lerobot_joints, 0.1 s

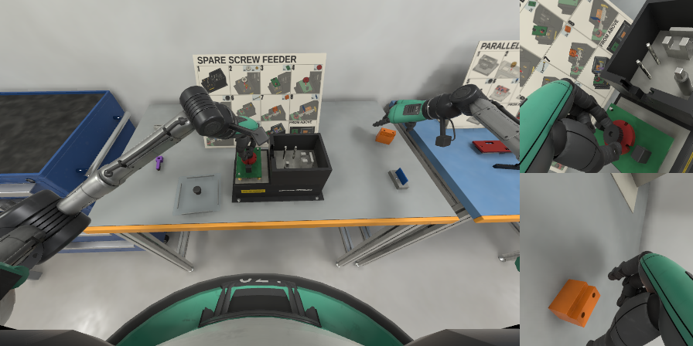R joints 55 54 -49 52 97 -51 -99, 624 -478 970, 47 -32 -82, 40 91 -12, 63, tips 15 -7 124, 15 100 126, 6 43 74, -10 40 66, -21 39 59. L joints 43 34 -51 119 36 -82 33, 442 32 1031, 2 0 -100, -87 48 -1, 9, tips 15 -29 124, 16 -63 126, 6 -44 73, -10 -42 64, -21 -40 58. Torso joints 365. Base. Head 0 52. Camera 86 -1 1414, 60 0 -80, 0 -100 0
{"right_j1.pos": 55.0, "right_j2.pos": 53.5, "right_j3.pos": -49.0, "right_j4.pos": 52.2, "right_j5.pos": 96.6, "right_j6.pos": -50.8, "right_j7.pos": -99.3, "right_grip.pos": 66, "right_thumb_x.pos": 15.2, "right_thumb_y.pos": -6.8, "right_thumb_z.pos": 124.3, "right_index_x.pos": 15.1, "right_index_y.pos": 99.9, "right_index_z.pos": 125.6, "right_middle_x.pos": 6.1, "right_middle_y.pos": 43.4, "right_middle_z.pos": 74.3, "right_ring_x.pos": -9.9, "right_ring_y.pos": 40.4, "right_ring_z.pos": 65.8, "right_little_x.pos": -21.0, "right_little_y.pos": 39.2, "right_little_z.pos": 59.3, "left_j1.pos": 43.1, "left_j2.pos": 33.6, "left_j3.pos": -50.7, "left_j4.pos": 119.4, "left_j5.pos": 35.8, "left_j6.pos": -81.8, "left_j7.pos": 32.8, "left_grip.pos": 9, "left_thumb_x.pos": 14.5, "left_thumb_y.pos": -29.3, "left_thumb_z.pos": 124.5, "left_index_x.pos": 15.6, "left_index_y.pos": -63.0, "left_index_z.pos": 125.7, "left_middle_x.pos": 6.3, "left_middle_y.pos": -43.7, "left_middle_z.pos": 72.6, "left_ring_x.pos": -9.9, "left_ring_y.pos": -41.6, "left_ring_z.pos": 64.5, "left_little_x.pos": -21.5, "left_little_y.pos": -40.3, "left_little_z.pos": 58.2, "t1.pos": 365.1, "forward.pos": 0.0, "left.pos": 0.0, "turn_left.pos": 0.0, "pan.pos": -0.1, "tilt.pos": 52.0}

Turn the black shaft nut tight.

{"right_j1.pos": 55.0, "right_j2.pos": 53.5, "right_j3.pos": -49.0, "right_j4.pos": 52.3, "right_j5.pos": 96.6, "right_j6.pos": -50.8, "right_j7.pos": -99.3, "right_grip.pos": 66, "right_thumb_x.pos": 15.4, "right_thumb_y.pos": -6.9, "right_thumb_z.pos": 124.2, "right_index_x.pos": 15.1, "right_index_y.pos": 99.3, "right_index_z.pos": 125.6, "right_middle_x.pos": 6.1, "right_middle_y.pos": 43.3, "right_middle_z.pos": 74.3, "right_ring_x.pos": -10.0, "right_ring_y.pos": 40.3, "right_ring_z.pos": 65.4, "right_little_x.pos": -21.4, "right_little_y.pos": 39.1, "right_little_z.pos": 58.8, "left_j1.pos": 43.0, "left_j2.pos": 33.7, "left_j3.pos": -50.6, "left_j4.pos": 119.4, "left_j5.pos": 35.9, "left_j6.pos": -81.8, "left_j7.pos": 32.7, "left_grip.pos": 0, "left_thumb_x.pos": 10.0, "left_thumb_y.pos": -40.8, "left_thumb_z.pos": 122.5, "left_index_x.pos": 20.7, "left_index_y.pos": -52.0, "left_index_z.pos": 122.8, "left_middle_x.pos": 6.2, "left_middle_y.pos": -43.7, "left_middle_z.pos": 72.2, "left_ring_x.pos": -9.9, "left_ring_y.pos": -41.6, "left_ring_z.pos": 63.8, "left_little_x.pos": -21.2, "left_little_y.pos": -40.3, "left_little_z.pos": 57.8, "t1.pos": 365.1, "forward.pos": 0.0, "left.pos": 0.1, "turn_left.pos": 0.0, "pan.pos": -0.1, "tilt.pos": 52.0}
